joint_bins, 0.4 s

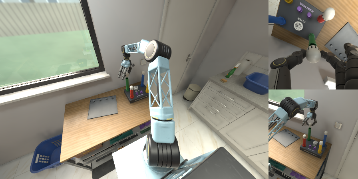R joints 29 47 33 70 -22 71 -112, 855 -140 339, -2 6 -100, -43 90 6, 36, tips 0 -31 175, 30 98 175, 0 28 178, -30 94 177. Torso joints 583. Base. Camera 14 168 938, 65 -31 -69, -43 -90 0

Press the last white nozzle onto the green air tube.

128 129 128 128 128 127 128 37 128 128 128 128 128 128 128 128 128 128 128 128 128 128 128 128
